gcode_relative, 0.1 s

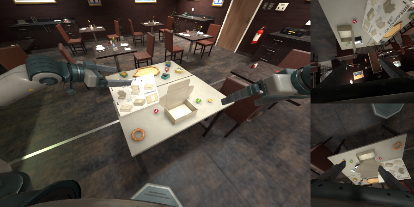R 462 -287 1291, 47 13 -87, -16 99 6, 128. L 561 241 1305, 72 -53 -45, 63 77 10, 128. Base. Camera 133 10 1579, 69 9 -72, 13 -99 0

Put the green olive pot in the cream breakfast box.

M100 (base) 8.6 -32.7 1.7
